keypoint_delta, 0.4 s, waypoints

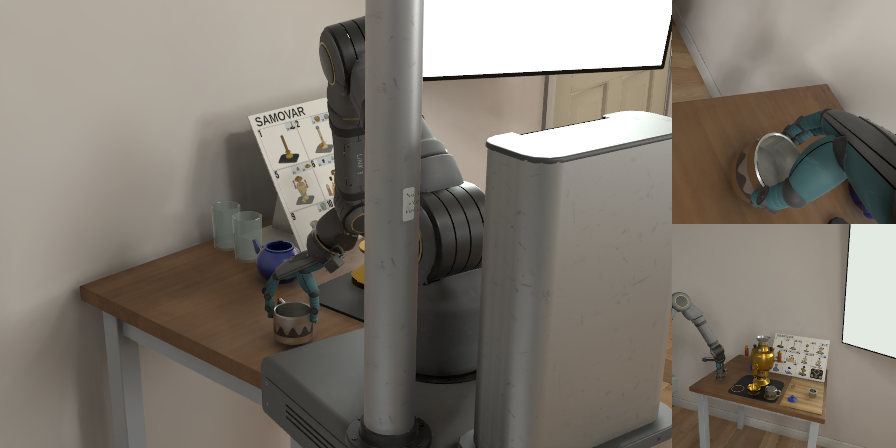R -72 681 1428, 0 100 0, -93 0 36, 57, tips 13 6 105, 20 75 105, 6 75 105. Base. Camera 730, 0 35 94, 100 1 0

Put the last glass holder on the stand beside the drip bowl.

R500499499486501506514501495t501517499i499492500m500490499 B473532431
